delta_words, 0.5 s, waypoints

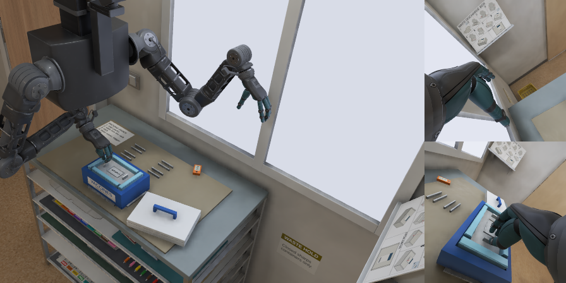R -341 1137 1315, 16 98 -11, 78 -19 -60, 10, tips 15 34 124, 24 58 126, 5 59 126, -10 43 56. L 239 824 1289, 0 100 0, -77 0 63, 96, tips 15 12 123, 21 -106 124, 4 -106 125, -13 -107 122. Base. Camera 1270, 6 60 79, 99 -11 0

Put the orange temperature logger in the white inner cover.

R left 50 up 16 away 160 tipaway 2 ccw 34 tipleft 5 open 35t500483500i500519500m501518500r500498510 L right 0 B500500500
